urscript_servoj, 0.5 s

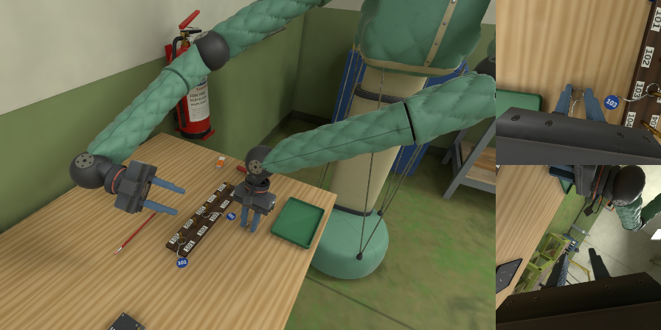R joints 53 44 -59 46 145 -96 -61, 868 -451 202, -14 97 -20, -69 5 72, 39. L joints 74 -11 -120 67 -113 57 84, 722 -329 15, 26 -4 -97, -15 -99 0, 24. Torso joints 887. Camera 1191 -146 640, -72 -30 -62, -40 92 2
servoj([0.9232, 0.7645, -1.0345, 0.7993, 2.5283, -1.6827, -1.0609]) # right
rq_move(165) # right
servoj([1.2972, -0.1917, -2.0876, 1.1652, -1.9707, 0.9909, 1.4627]) # left
rq_move(198) # left
set_torso([0.887])

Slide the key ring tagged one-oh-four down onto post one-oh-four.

servoj([0.9221, 0.7670, -1.0337, 0.8036, 2.5289, -1.6814, -1.0603]) # right
servoj([1.3576, -0.1939, -2.0579, 1.2500, -1.9423, 1.0021, 1.3403]) # left
rq_move(210) # left
